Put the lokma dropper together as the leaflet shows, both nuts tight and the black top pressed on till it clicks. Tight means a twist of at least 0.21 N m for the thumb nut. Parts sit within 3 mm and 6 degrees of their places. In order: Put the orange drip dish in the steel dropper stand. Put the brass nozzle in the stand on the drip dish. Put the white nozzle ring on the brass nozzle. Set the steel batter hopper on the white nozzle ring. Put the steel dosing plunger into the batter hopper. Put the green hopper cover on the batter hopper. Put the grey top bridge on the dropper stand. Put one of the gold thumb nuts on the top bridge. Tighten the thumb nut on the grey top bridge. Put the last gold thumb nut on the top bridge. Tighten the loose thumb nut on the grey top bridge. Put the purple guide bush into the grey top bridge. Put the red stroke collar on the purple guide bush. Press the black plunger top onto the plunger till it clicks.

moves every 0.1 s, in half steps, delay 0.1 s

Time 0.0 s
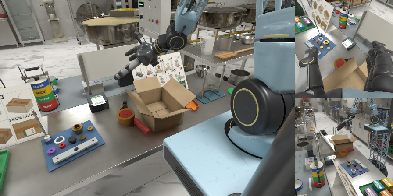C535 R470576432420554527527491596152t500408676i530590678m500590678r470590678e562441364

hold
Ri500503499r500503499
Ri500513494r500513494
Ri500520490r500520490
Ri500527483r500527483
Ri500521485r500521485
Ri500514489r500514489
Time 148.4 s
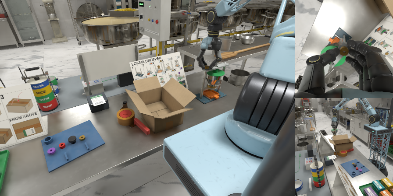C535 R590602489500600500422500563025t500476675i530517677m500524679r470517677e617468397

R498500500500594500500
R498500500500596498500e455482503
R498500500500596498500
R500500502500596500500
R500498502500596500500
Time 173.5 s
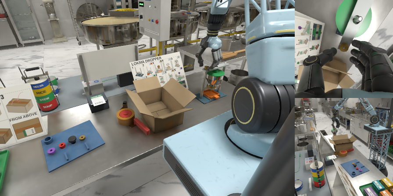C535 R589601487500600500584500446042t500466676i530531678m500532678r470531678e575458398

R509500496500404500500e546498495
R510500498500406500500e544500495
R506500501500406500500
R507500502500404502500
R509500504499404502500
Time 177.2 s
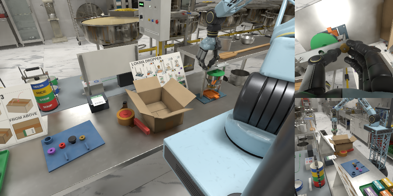C535 R591603492500600500400500496017t500481675i530515676m500521678r470510675e621472399

R503498497500584500500i500492497r500497499e464480496
R503498495500594500500
R505498495500598500500
R502498493500598498500e458478498
R501498494500598498500
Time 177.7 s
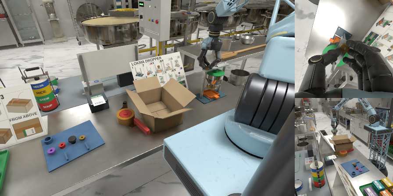C535 R593603491500600500431500572017t500481675i530514676m500521678r470507674e611466399

R501498494500596500500
R500498492500596500500
R498498492500598500500
R497498495500598498500
R497496495500596498500e458488498
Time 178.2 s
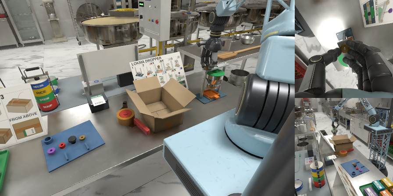C535 R593603488500600500512500599017t500481675i530514676m500521678r470507674e599462398

R495498495500596500500
R495498495500598500500
R493496498500598500500
R493498498500598500500
R494498499500596500500e461492501
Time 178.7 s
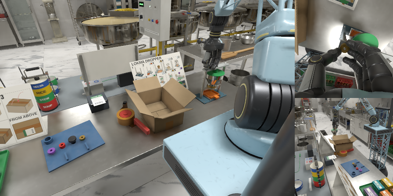C535 R591603486499600500585501553017t500481675i530514676m500521678r470507674e588459398

R492496500500596498500
R494496501500598498500
R494498501500598500500e464498503
R495496503502598500500m500483494
R495496505500598500500t500518492i500493498m500484494r500501500
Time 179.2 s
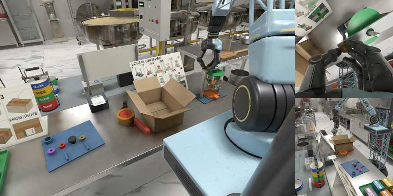C535 R589603486500600500595500468017t500481675i530514676m500521678r470507674e577458399

R495496505500598500500
R498496507500598500500t500520491i500493497m500483493r500500501e464504505
R499498506500596500500r500499500
R501498504500582500500m500482493
R500498498500562498500i500496498m500479492
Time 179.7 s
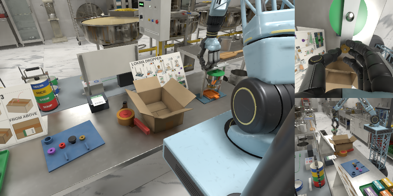C535 R587603489499600500540500408018t500481675i530512676m500523678r470507674e568460401

R501498498500536498500
Rm500482494
R503498497
hold
hold
R503498497500518500500
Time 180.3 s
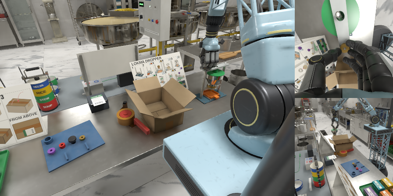C535 R587603489500600500526500404017t500481675i530513676m500521678r470507674e566460402

R502498500500532500500
R502500500500538500500
R501500498500536500500
R499500496500524500500t500519492m500479492
hold
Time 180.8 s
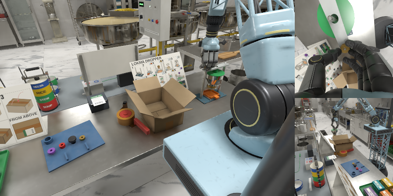C535 R587602490500600500502500400019t500481675i530511676m500523679r470507674e563461402

Ri500498500
R499502494498504499500
hold
hold
Rt500515494i500499499m500483494
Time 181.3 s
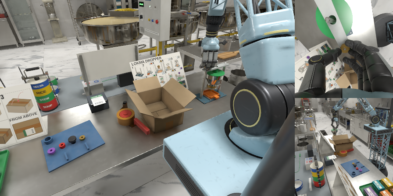C535 R588602490500600500500500400019t500481675i530511676m500523679r470507674e562461402

R499502494t500505498m500494498
Rt500499500i500501500m500501500
Rr500501500
Ri500502500m500501500r500502500
Rt500500499i500503500m500501500
Rt500499499i500504500m500503499r500504500
